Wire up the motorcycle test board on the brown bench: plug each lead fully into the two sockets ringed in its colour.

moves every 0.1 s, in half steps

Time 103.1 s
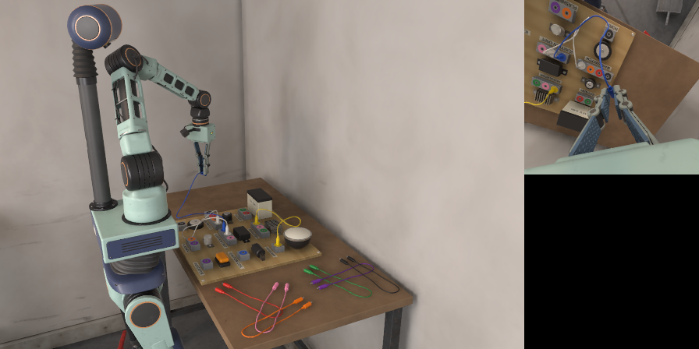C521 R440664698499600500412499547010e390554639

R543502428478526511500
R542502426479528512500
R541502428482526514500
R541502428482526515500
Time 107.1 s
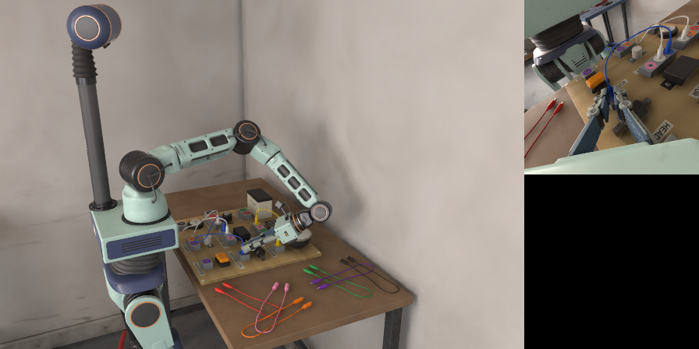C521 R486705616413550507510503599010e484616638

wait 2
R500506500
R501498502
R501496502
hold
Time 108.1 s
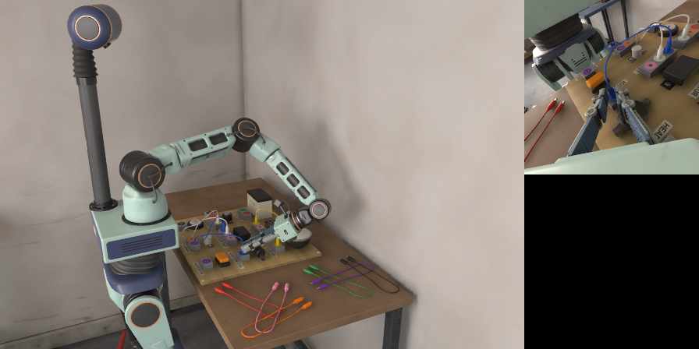C521 R486704616415552506509503599022e483614639

hold
R502498499
R504494500
R513478499
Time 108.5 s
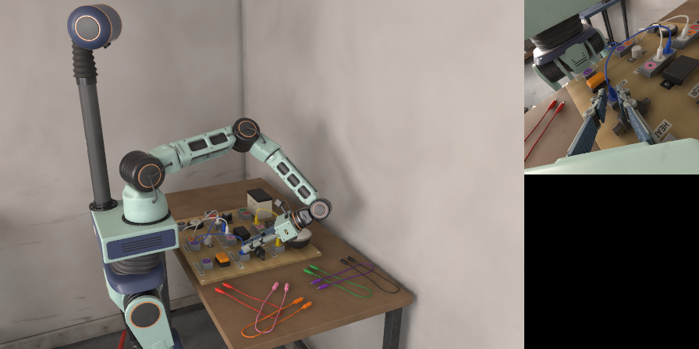C521 R486704616414551506509503599022e483614639

R519454499
R521434498500496496500
R519424499500492489500
R514430499500486483506
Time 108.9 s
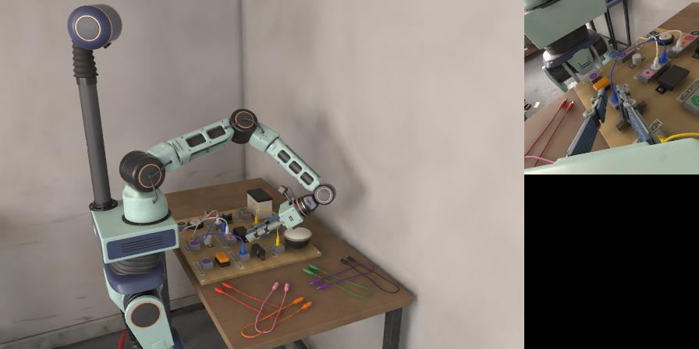C521 R491691616417555504507503600022e481604639

R510448492499480477500
R511466485500476472500
R510484477502476471500
R513494472504478471500
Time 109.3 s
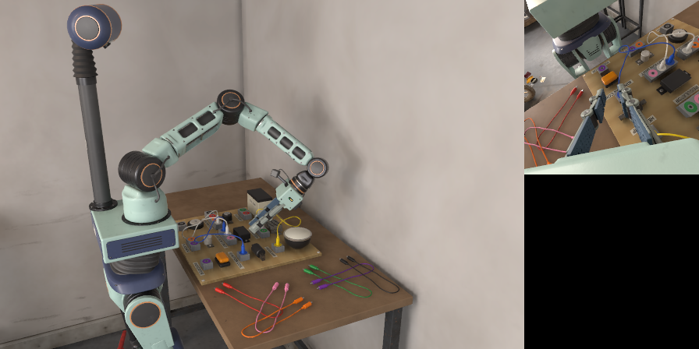C521 R493683613430571492491503600028e471590644

R514496471505476470500
R516496470505476470500
R516496468506476472500
R514496469508476471500
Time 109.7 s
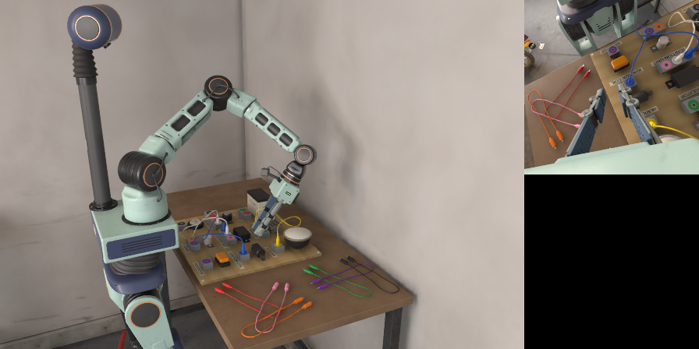C521 R496682606449585485474502597028e461578644

R512496470510476470500
R511496468511476472500e460450486
R513496467511478474500e464452480
R514496469513478473500
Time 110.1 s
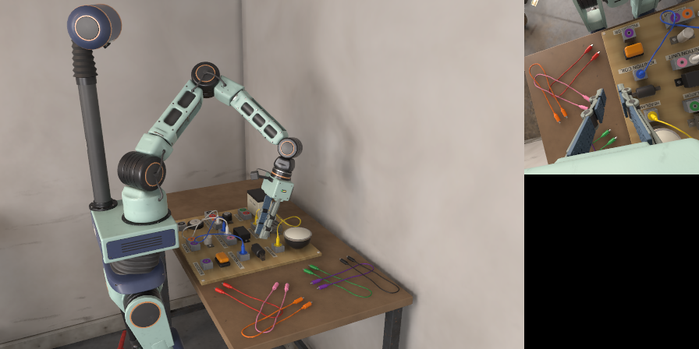C521 R499681599471595486458501591028e453567641

R513496467513476473500
R512498465515476473500
R512498465516476475500
R512498465518476476500
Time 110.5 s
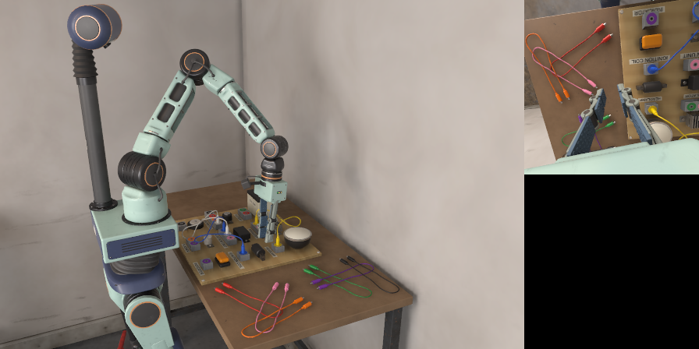C521 R502681591493600494443501582028e447555629

R514496464519478478500
R514498464519478478500
R512502465522476479500
R511510463522476481500
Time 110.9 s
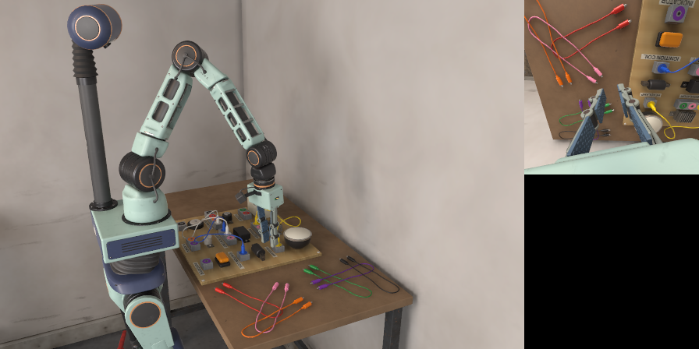C521 R504680584510599509429500571028e447547610

R513522463522476481500
R513540467522476481500
R511560468523476482500
R509570473525476482500e593560425
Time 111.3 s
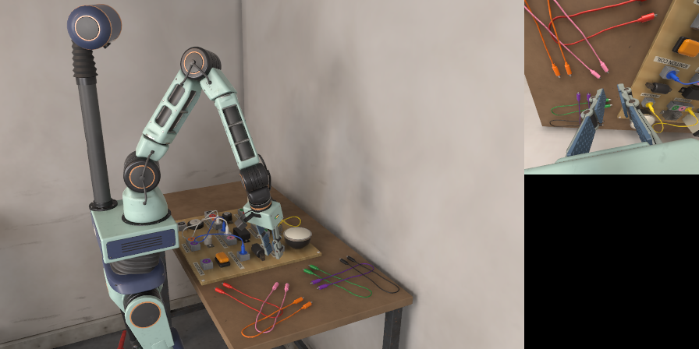C521 R507689576520594528418500557028e459552593

R507572478528476483500e591572420
R504564483526478484500
R500554489523480487500
R498540494518484491500
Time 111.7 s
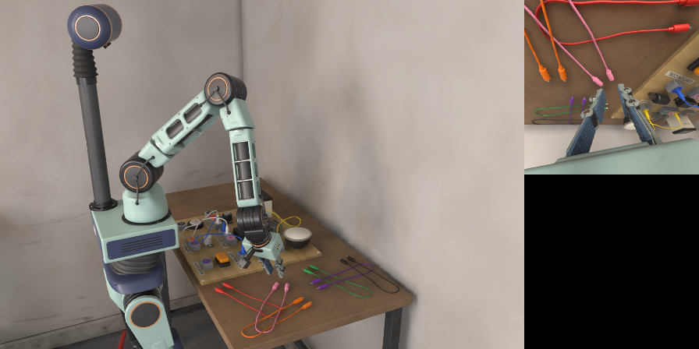C521 R508703572523584549410500543028e476567576

R497526499510492494500
R497514499503496497500
hold
hold
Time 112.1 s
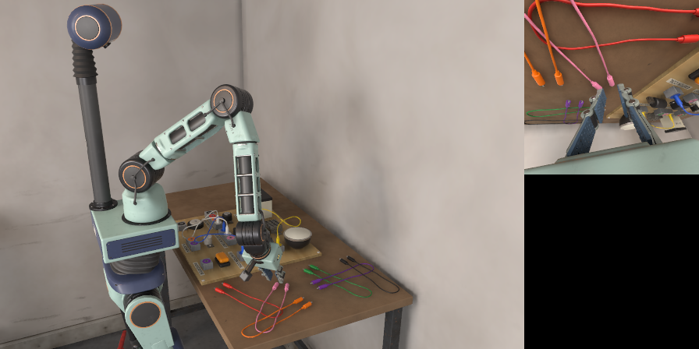C521 R508707572523581554408501539028e479572572

hold
R500506500503500501494
R498514501
R498522501502498499500
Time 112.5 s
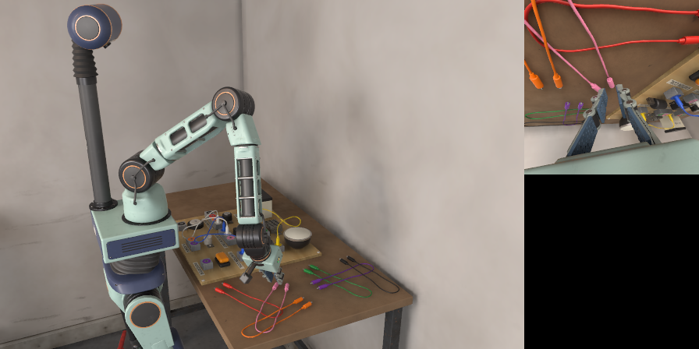C521 R508709572523580555408500538022e480574571

R498524501502498499500
R498522501
R500518500
R500512500
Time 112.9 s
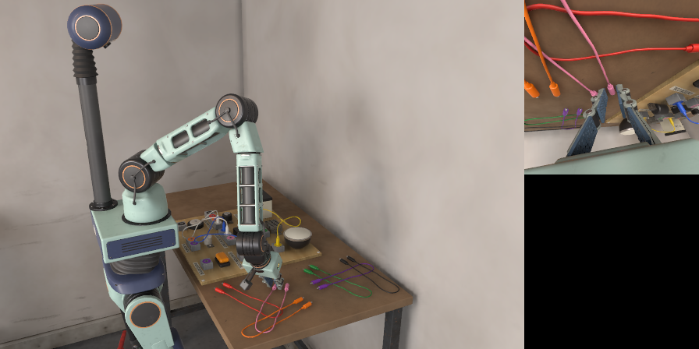C521 R508713572523580556407500538022e482578569

R500506500
R500504500
hold
R500502500500500500478
hold
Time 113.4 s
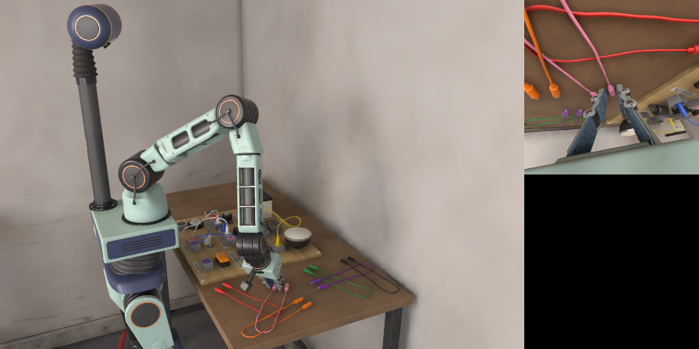C521 R508714572523580556407500538021e483579568

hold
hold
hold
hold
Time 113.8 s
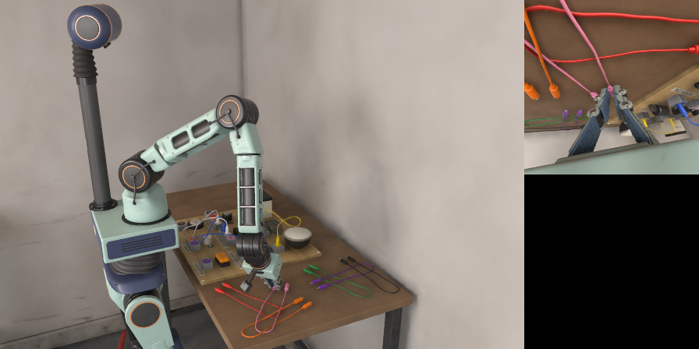C521 R508714572523580556407500538011e483579568

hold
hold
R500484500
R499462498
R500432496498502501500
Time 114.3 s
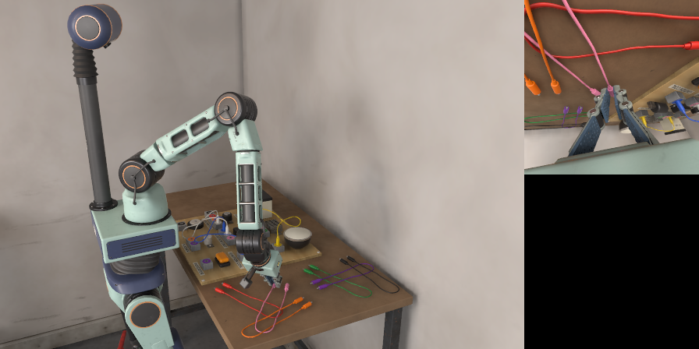C521 R508712572523580556407500538010e481575569

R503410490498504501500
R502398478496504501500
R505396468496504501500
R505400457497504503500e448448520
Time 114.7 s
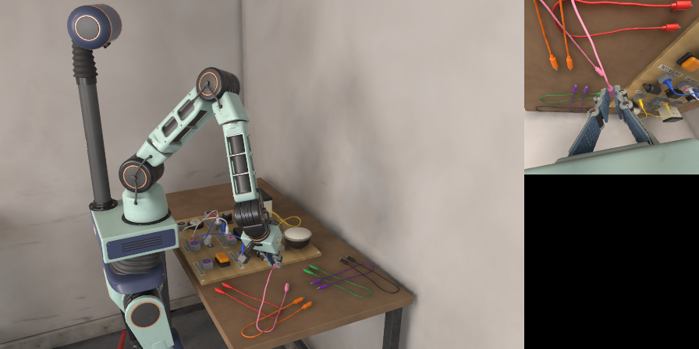C521 R508689567525582552409501541012e468560575

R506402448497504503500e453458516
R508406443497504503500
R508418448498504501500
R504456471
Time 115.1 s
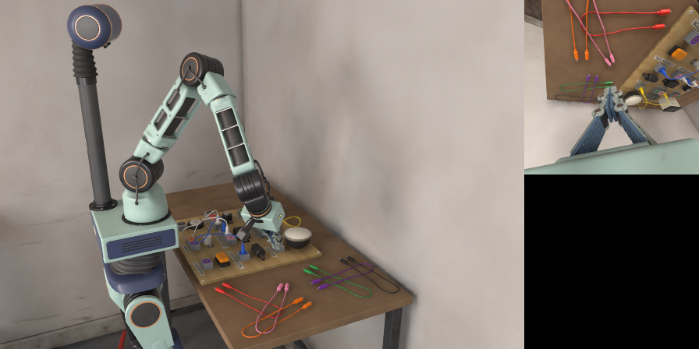C521 R509668556525583550410501544000e458552577

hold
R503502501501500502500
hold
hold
